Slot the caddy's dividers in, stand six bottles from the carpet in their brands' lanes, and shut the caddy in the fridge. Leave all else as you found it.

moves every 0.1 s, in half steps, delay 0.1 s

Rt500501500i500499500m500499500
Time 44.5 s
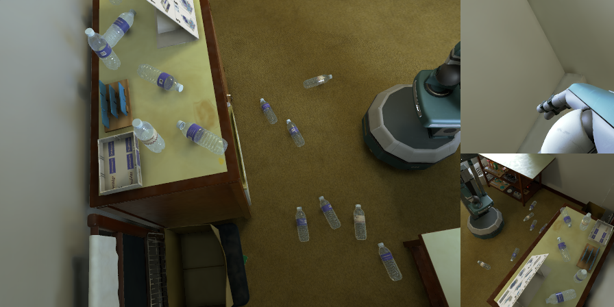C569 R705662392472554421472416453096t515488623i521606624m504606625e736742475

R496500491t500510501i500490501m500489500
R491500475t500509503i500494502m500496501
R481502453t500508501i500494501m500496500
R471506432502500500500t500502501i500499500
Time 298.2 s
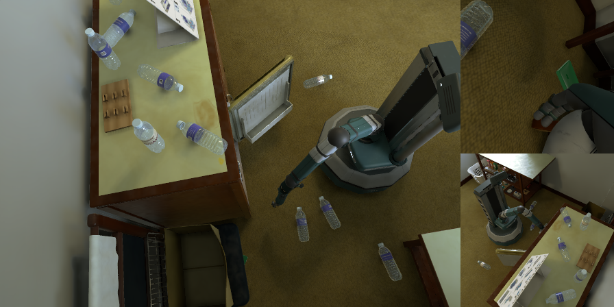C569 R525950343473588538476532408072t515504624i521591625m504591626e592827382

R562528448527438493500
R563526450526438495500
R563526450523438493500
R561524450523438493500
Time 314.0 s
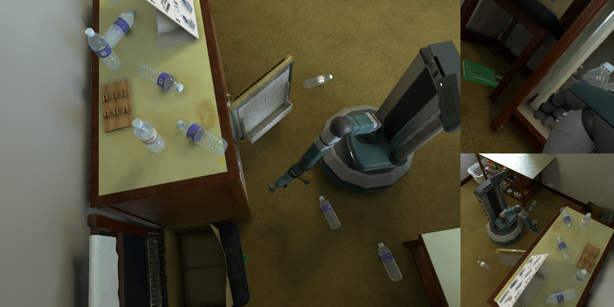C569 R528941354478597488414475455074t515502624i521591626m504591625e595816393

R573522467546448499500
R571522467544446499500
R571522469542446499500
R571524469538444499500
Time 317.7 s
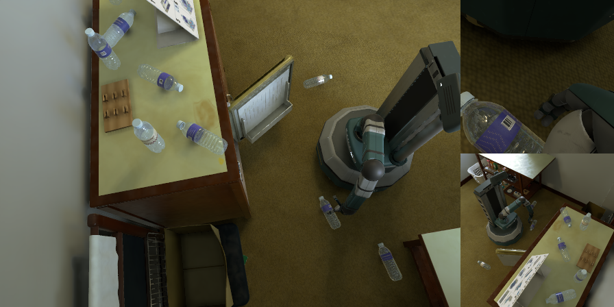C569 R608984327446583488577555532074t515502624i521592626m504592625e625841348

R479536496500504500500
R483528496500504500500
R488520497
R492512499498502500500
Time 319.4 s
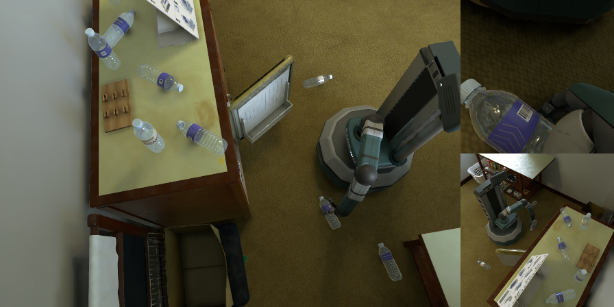C569 R604991326446583490578555529059t516511624i521585625m504586625e621849346

hold
R500502500t502533493i499476497m500487498
Ri499476496
Rt502533492i499477496
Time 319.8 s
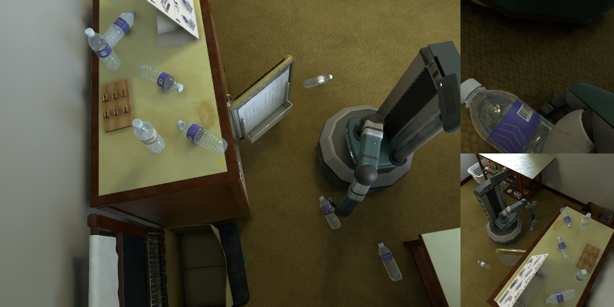C569 R604992326446583490578555529055t516513625i522582625m504583625e621849346

R500502500i499478496
hold
hold
hold
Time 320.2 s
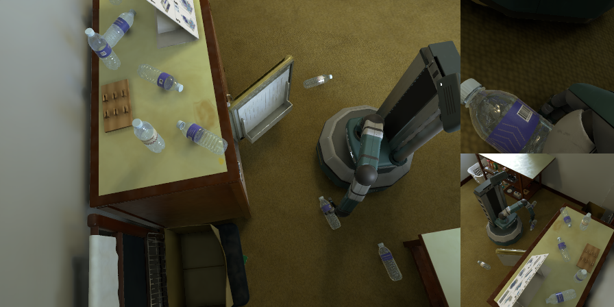C569 R604992326446583490578555529054t516513624i521582625m504582625e621849346

hold
hold
hold
R500492500
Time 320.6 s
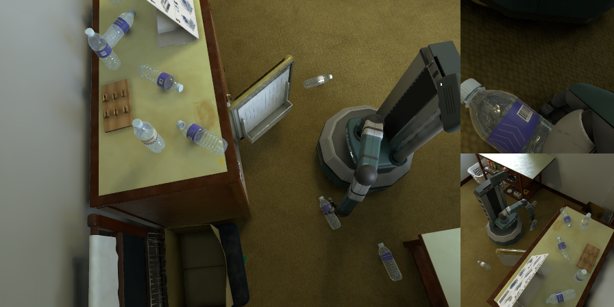C569 R604992326446583490578555529054t516513624i521582625m504582625e621849346

R500480500
R498456500500502500500
R498434500498504500500
R495422505494514503500
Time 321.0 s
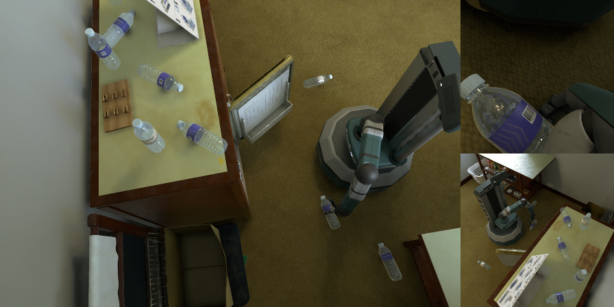C569 R604985326445583491579555529054t515513624i521582625m504583626e622842349

R487424508493526505500
R475438509487540508500
R465454512483552508500
R458464517481560508500
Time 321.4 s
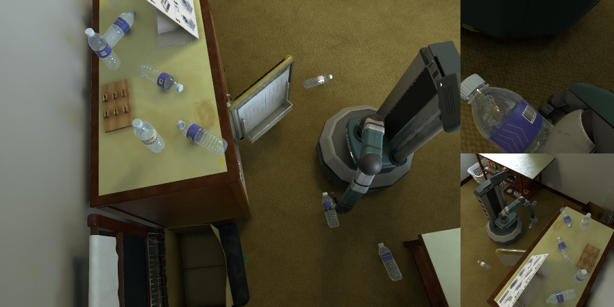C569 R599971328440580497580560505054t515513624i521582625m504583626e620829356

R452468518481562506500
R448468518479562507500
R446468521476564505500
R446470521476564505500
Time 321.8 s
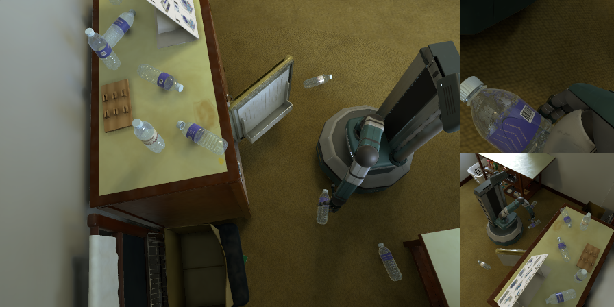C569 R589964333439578514569561460054t515513624i521582625m504583626e615823364

R444470521476562503500
R442468521476562503500
R442468523476562501500
R441468525474562501500
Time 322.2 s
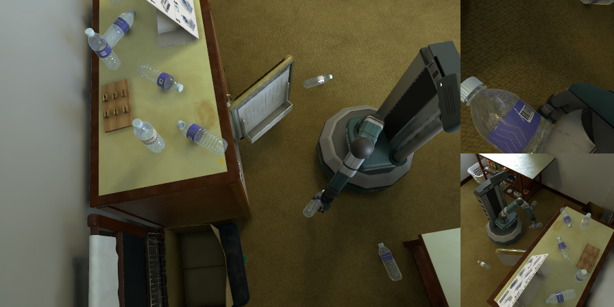C569 R577958338448581527538551423054t515513624i521582625m504583625e610818372

R439468527472560501500
R437466526472560501500
R439468527470560502500
R439466529468558502500
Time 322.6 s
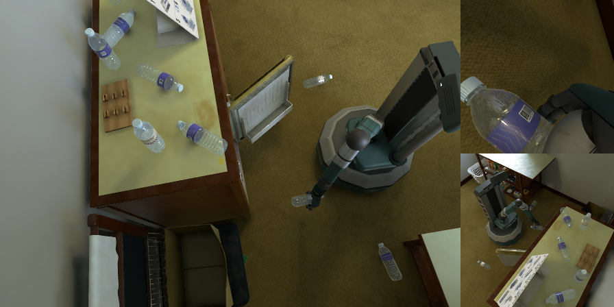C569 R564952343462587531497532405054t516513624i521582625m504583625e607815380

R437466532468558500500
R435466532466558500500
R438468534466556500500
R436466534464554500500
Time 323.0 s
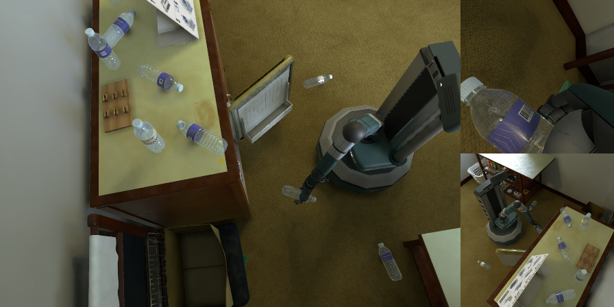C569 R551946349474594522456509411054t516513624i521582625m504583625e603812388

R436466534462554503500
R436466536458554503500
R436466538458552503500
R436466538456550503500
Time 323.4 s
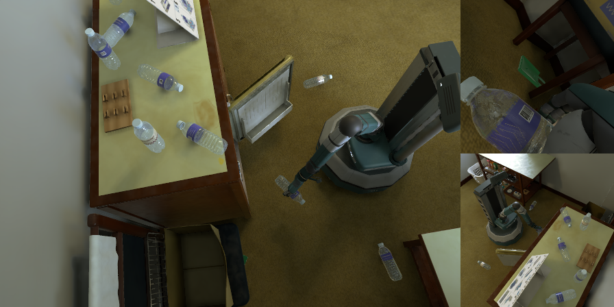C569 R538939355479598502424485437054t516513624i521582625m504583625e600811394

R438466540454548503500
R438468540452546504500
R436468540450544506500
R435468542448542506500
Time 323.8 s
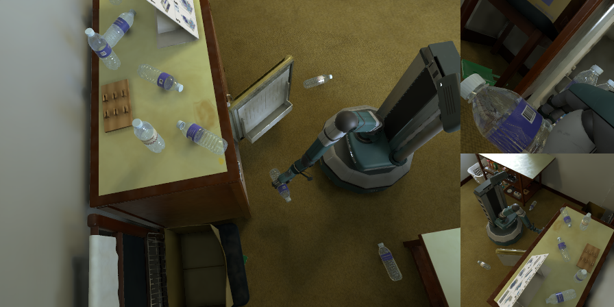C569 R524932361474593476408468477054t516513624i521582625m504583625e596813400

R435468542447540508500
R435470542445536509500
R435470542445534509500
R434470540443532509500
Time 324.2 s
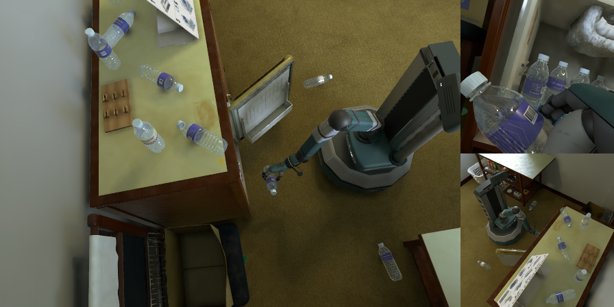C569 R509925369458576450409463519054t516513624i521582625m504583625e590817404

R434470540441528511500
R432472538439526513500
R432472538437522514500
R432474536435518516500
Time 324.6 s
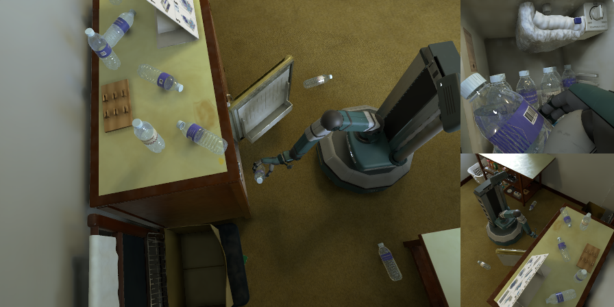C569 R494918376442545432419473552054t514513624i521582625m504583625e582826407

R431476532437514516500
R433482526441508515500
R436486518447504514500
R440494505461502511500
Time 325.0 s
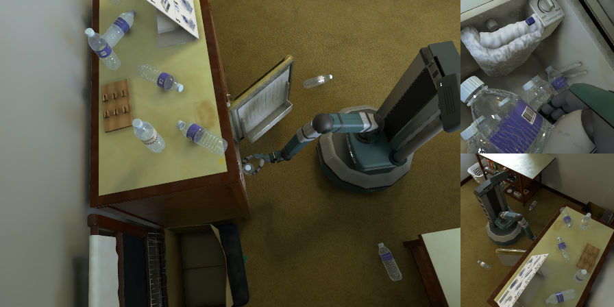C569 R479912381433505426426492567054t513513624i521582625m504583625e574838408

R443496497475500507500
R446498490488498501500
R450500484
R455502481
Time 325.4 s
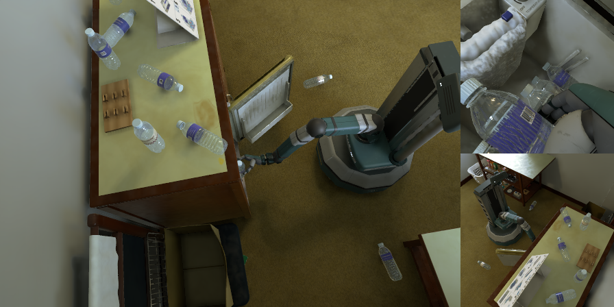C569 R467912379433490426426501567054t513513624i521582625m504583625e570847407

R460504485t506533492m501488497
R470500487
R481498492502500500500
R491498495
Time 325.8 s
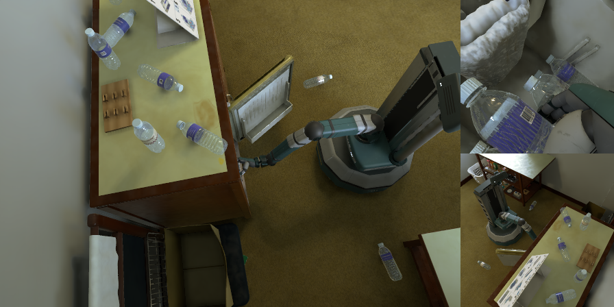C569 R459912376434490426425501566054t514513624i521582625m504583625e569852406

R498500498500500500500
hold
hold
R500502500502500498500
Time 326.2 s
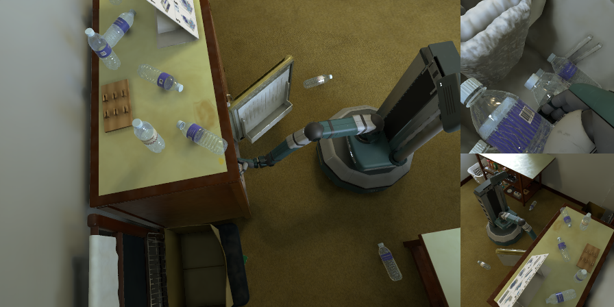C569 R459913376434490426425501566054t514513624i521582625m504583625e569852406

R502508500503500496500
R502514500503500496500
R502518498502500496500
R502526498
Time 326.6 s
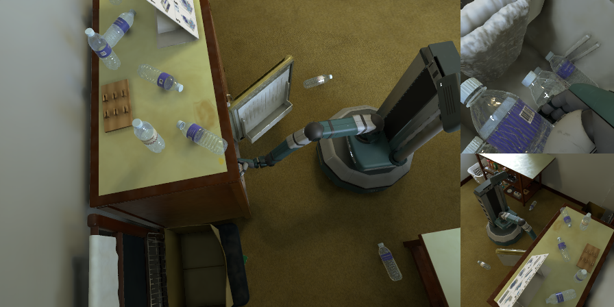C569 R459916376434493426425502566054t514513624i521582625m504583625e569853406

R500528500
R500530500
R500528500
R500528500
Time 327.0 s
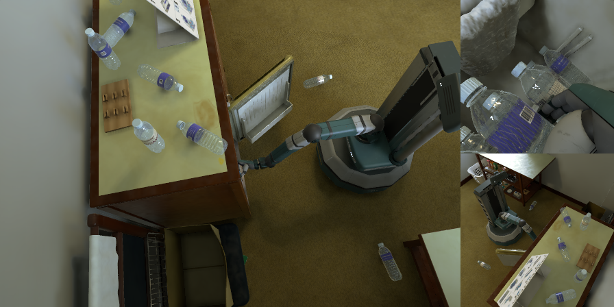C569 R459922376434494425425502566054t514513624i521582625m504583625e567859406

R500524500t506533492
R502518502
R500510500
hold
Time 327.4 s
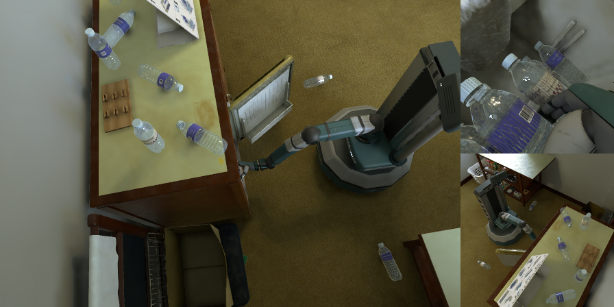C569 R459927376434493425425502566054t516513624i521582625m504583625e567862406

hold
R502506502
hold
Rt502526495i499483498m499491499
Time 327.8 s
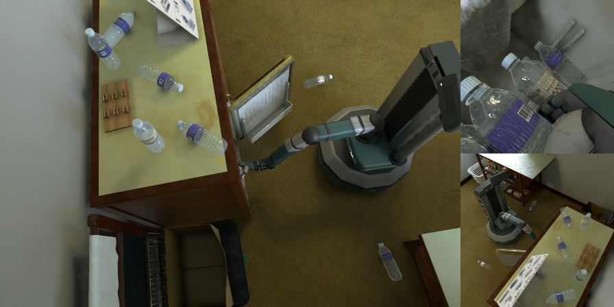C569 R459927376434493425425501566054t517513624i522582625m505582625e567863406

R500506502t500509500i500494500m500497500
R498504502500500500500t500499500i500501500m500501500
R498504502t500497500i500503500m500503500
R498502504t500497500i500505500m500505500
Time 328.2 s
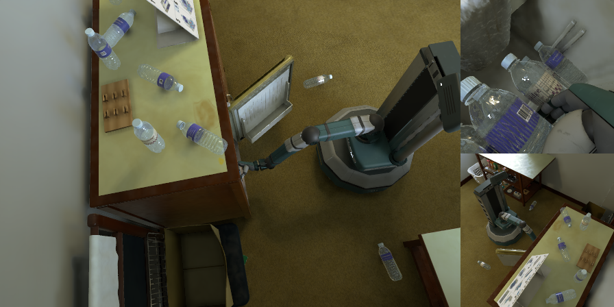C569 R459927376434493426425501566059t518510625i522583625m505584625e567863406

Rt498491499i499510500m500511500
R498500502t497491499i499507500m500506500
R496500502i499502500m500502500
R496500502500500500500t499500500
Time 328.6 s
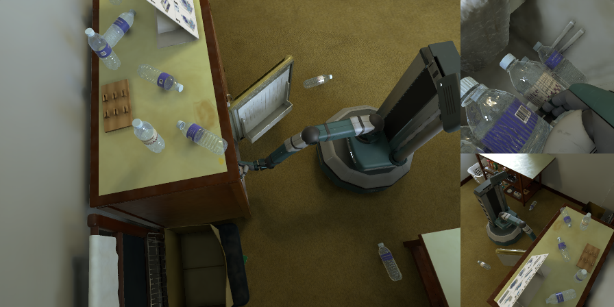C569 R458927376433493426425501567076t516501624i521592625m505592625e567863406

R498500502
Rt500503501
hold
hold
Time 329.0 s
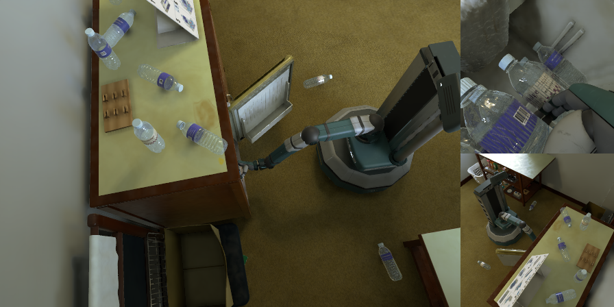C569 R458927377433493426426501567073t515502624i521590625m505591625e566864406

R507500507500500500500t500501500
R514498514500502500500
R526492529500504500500
R539488542500506500500
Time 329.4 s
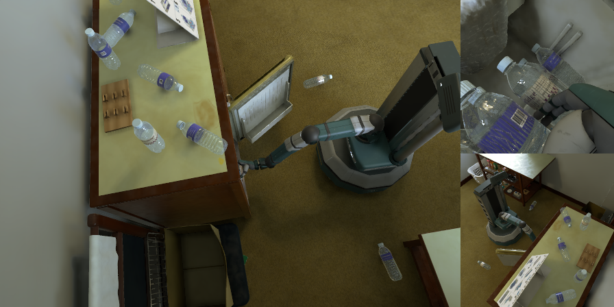C569 R460927379433493427426501568073t515503625i521590625m505591625e567860407

R555482558503508496500
R567478569507510491500
R576474578510510483500
R580474581515512476500
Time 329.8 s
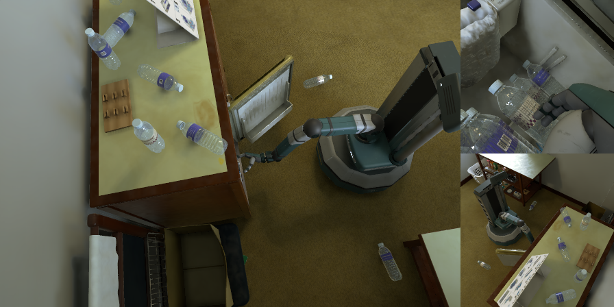C569 R472923393428499431431502572072t515503625i521590625m505591625e570844414

R585474585519512472500
R585476587518512468500
R585478587518512464500
R585480589516512462500
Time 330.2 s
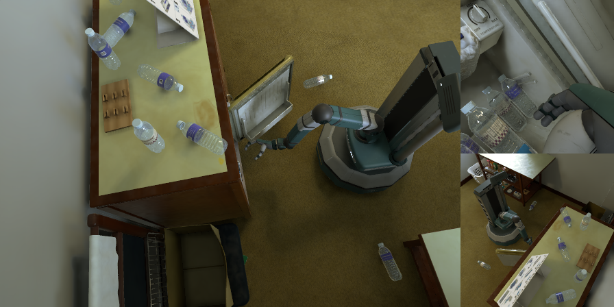C569 R490919412424524439439507579072t515503625i521590625m505591625e583822423

R583482589514512462500
R581484591514512462500
R584486593512512462500
R584486593508514463500
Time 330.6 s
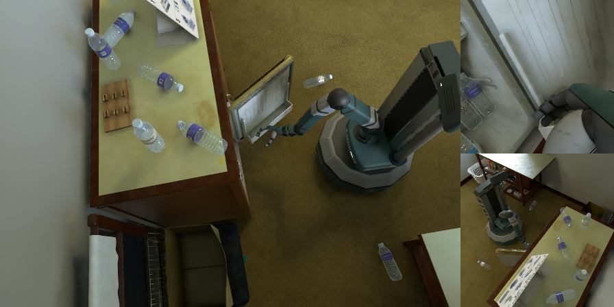C569 R509916432429550450450514585072t515503625i521590625m505591625e600807430

R585488591506514463500
R587488590504514463500
R591488590500516466500
R593490588498518470500
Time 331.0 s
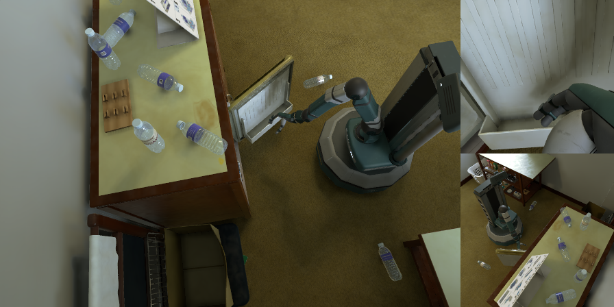C569 R527914451440569459464523591072t515503625i521590625m505591625e617797433

R597492585497520472500
R599494585497520474500
R599502585495522478500
R597510585496524482500
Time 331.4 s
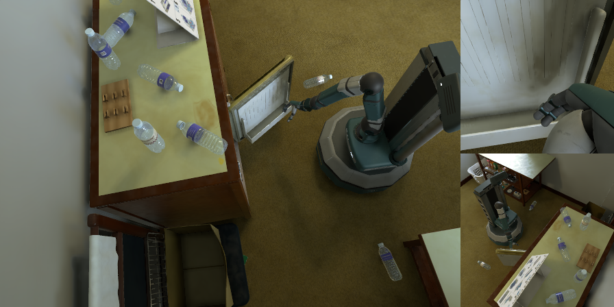C569 R548913468448578465483530594072t515503625i521590625m505591625e629793434

R591522590496526486500
R586536592499526490500
R578550593501524494500
R570560594506524497500
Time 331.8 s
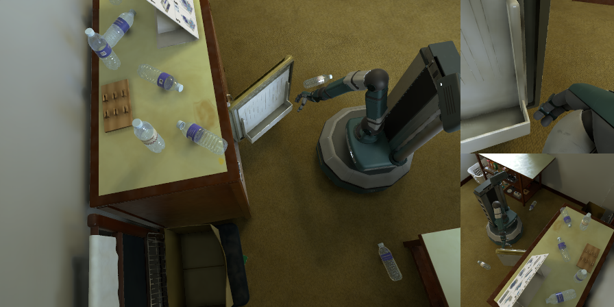C569 R566919486449582473503533594072t515503625i521590625m505591625e629795442

R564570593510522503500
R557578592513520505500
R550576583515518506500
R545570573515516506500
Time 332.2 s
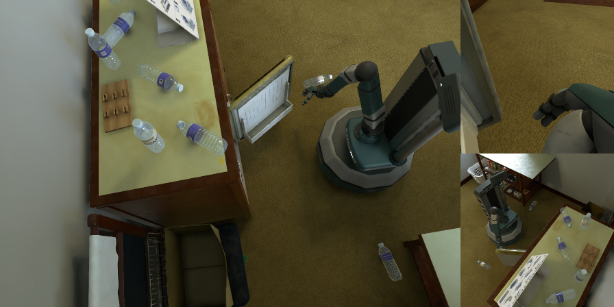C569 R577934505444582487517527595072t515503625i521590625m505591625e622804461

R533552556513512505500
R523536538508506503500
R515518520
R509506509502502500500
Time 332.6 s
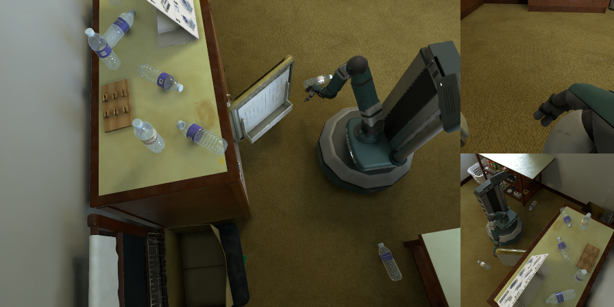C569 R582944515441581497523521595072t515503625i521590625m505591625e620812471

R504500503
hold
B499500501
B494500509
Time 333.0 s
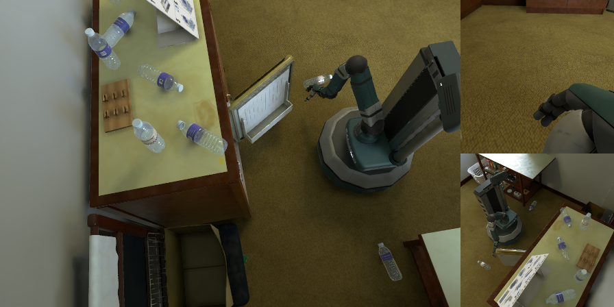C569 R583944516441581497524520595072t515503625i521590625m505591625e620812471

B484500524
R498500498 B472499540
B462498554
B456498563
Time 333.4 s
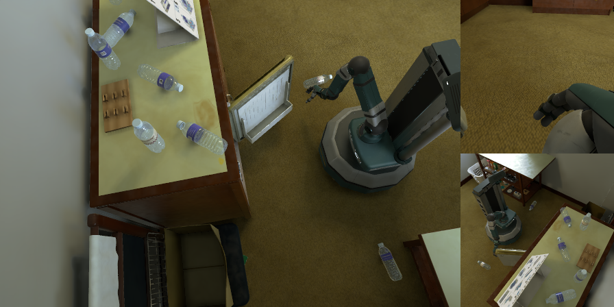C569 R583945509441581492515520597072t515503625i521590625m505591625e626812468

R500500500500500500500 B453497565
B453497566
B457498560
B464498550
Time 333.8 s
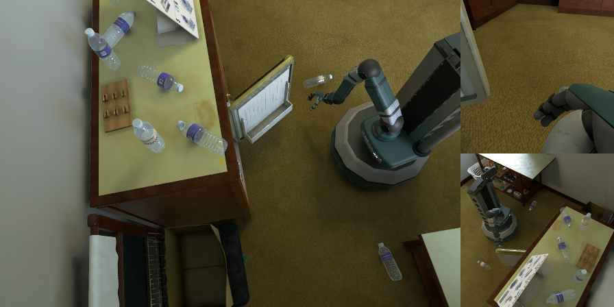C569 R588945495444581481496520598072t515503625i521590625m505591625e637812463

B473499539
B485499522
R500500500
R501500502
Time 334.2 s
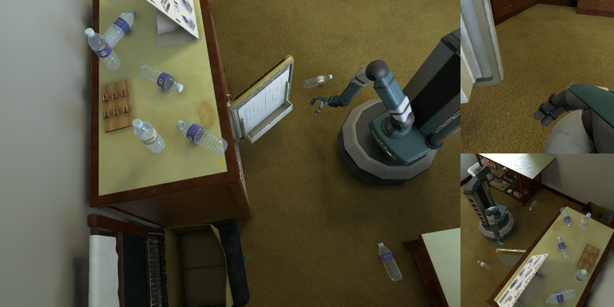C569 R591945489446581475486520597072t515503625i521590625m505591625e642812462

hold
hold
hold
R500502506503494495500t500499500i500502500m499501500
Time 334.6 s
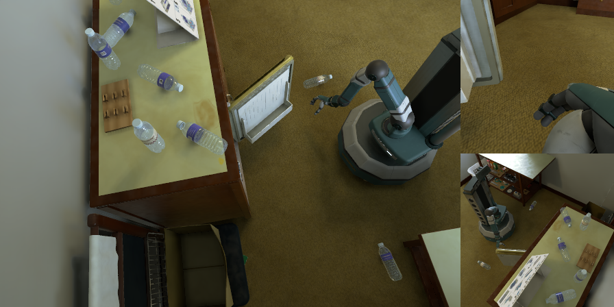C569 R591944490446581476486520597072t515503625i521590625m505591625e642812462

R503504513509486488500
R504506524514476479500
R503508534518466472500t500499500m500501500
R505510543521458466500
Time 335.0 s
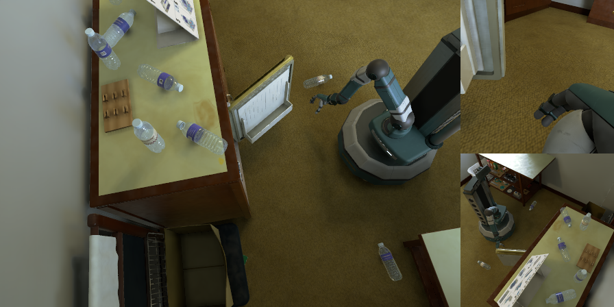C569 R592946494463590476472514595074t515502625i521592625m504591625e643812464

R506512545522452465500
R508514546522448465500
R508514546520446464500
R508514546518444465500
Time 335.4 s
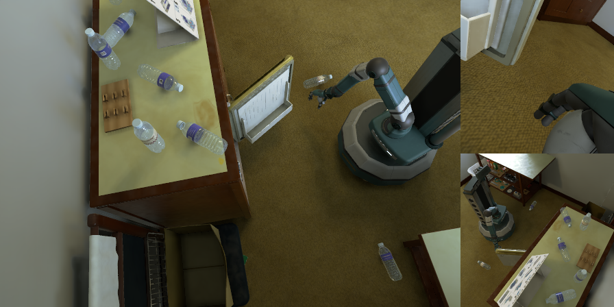C569 R595950504497599484441511580075t515502625i521592625m504592625e643815468

R509514544517444467500
R509516544515442467500
R509516544513442468500
R511516542512442470500
